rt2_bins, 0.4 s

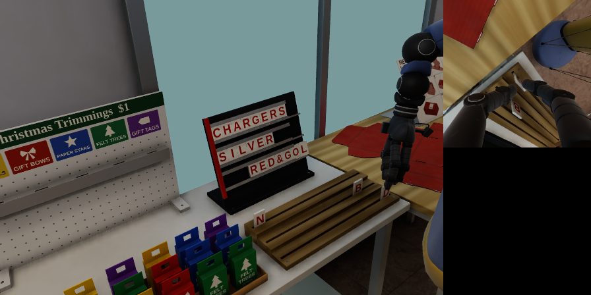R 437 -431 69, 3 24 -97, -63 76 17, 30, tips 0 -12 176, 15 19 178, -15 62 178. Camera 78 490 627, 69 -58 -43, -67 -74 -9

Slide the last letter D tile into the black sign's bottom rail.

0 128 127 110 127 126 128 205 128 128 128 128 128 128 128 128 128
